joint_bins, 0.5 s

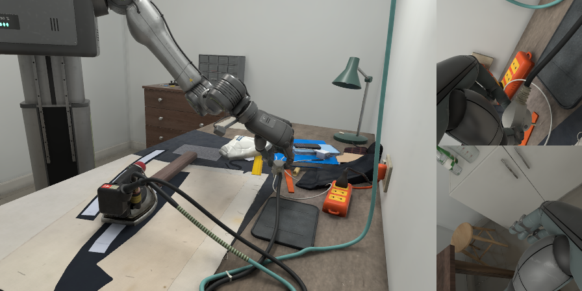R joints -8 55 110 27 -44 130, 595 -554 191, 78 49 -39, 33 -85 -41, 114, tips 18 -13 147, 25 124 148, 5 125 149, -15 125 145, -33 123 122. L joints 7 38 100 -9 -94 33, 511 651 92, -29 40 -87, -74 -67 -6, 14, tips 18 -34 148, 18 -78 149, 7 -53 75, -12 -51 67, -26 -49 61. Torso joints 799. Camera 1166 246 375, -90 31 -30, 31 95 4

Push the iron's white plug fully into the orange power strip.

128 128 128 128 128 128 255 128 128 128 128 128 128 128 128 128 128 128 128 128 128 128 155 150 64 164 197 85 0 128 128 128 128 128 128 128 128 128 128 128 128 128 128 128 128
